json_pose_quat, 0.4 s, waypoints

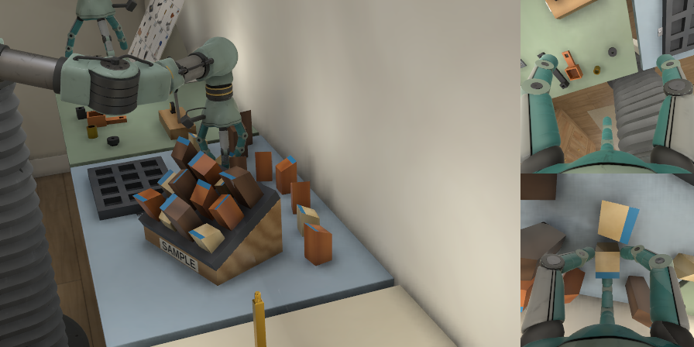R 598 -319 44, 0 1 -100, 36 93 0, 44, tips 0 -29 147, 26 15 146, -26 15 146. L 446 34 241, 0 0 -100, 0 -100 0, 142, tips 0 82 147, 71 -41 147, -71 -41 147. Base. Camera 5 -1627 681, 42 80 -43, 87 -48 -5
{"right": {"position": [0.598, -0.319, 0.044], "rotation": [0.002, -0.183, -0.983, -0.003], "gripper": 0.044, "thumb": [0.000, -0.029, 0.147], "index": [0.026, 0.015, 0.146], "middle": [-0.026, 0.015, 0.146]}, "left": {"position": [0.446, 0.034, 0.241], "rotation": [0.001, -1.000, 0.000, 0.001], "gripper": 0.142, "thumb": [0.000, 0.082, 0.147], "index": [0.071, -0.041, 0.147], "middle": [-0.071, -0.041, 0.147]}, "base": [0.000, 0.000, 0.000]}

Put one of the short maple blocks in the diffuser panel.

{"right": {"position": [0.598, -0.319, 0.038], "rotation": [0.001, -0.182, -0.983, -0.004], "gripper": 0.026, "thumb": [0.000, -0.025, 0.146], "index": [0.021, 0.012, 0.146], "middle": [-0.021, 0.012, 0.145]}, "left": {"rotation": [0.000, -1.000, 0.000, 0.000]}}
